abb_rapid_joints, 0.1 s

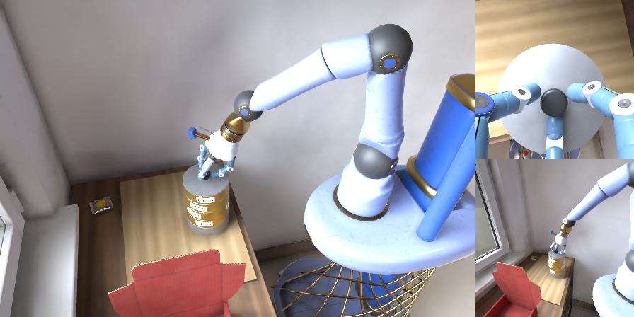R joints -36 10 -55 124 20 25 97, 494 -116 227, 41 -12 -90, -60 -78 -18, 32, tips 0 -24 147, 20 12 147, -21 12 147. Torso joints 525. Base. Camera 604 665 1005, -18 -71 -68, -97 22 2
MoveAbsJ [-36.0,9.8,-54.7,124.5,19.7,25.3,97.4], vmax, fine, tool0;
g_MoveTo 31.6;
Set_thumb [0.0,-24.3,146.5];
Set_index [19.5,11.8,146.9];
Set_middle [-21.0,12.1,146.5];
Set_torso [524.8];
Set_base [0.0,0.0,0.0];

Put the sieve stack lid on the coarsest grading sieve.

MoveAbsJ [-42.5,5.4,-59.8,123.3,10.1,28.7,106.1], vmax, fine, tool0;
g_MoveTo 64.8;
Set_thumb [0.0,-42.4,146.5];
Set_index [35.5,20.8,146.9];
Set_middle [-38.0,22.1,146.5];
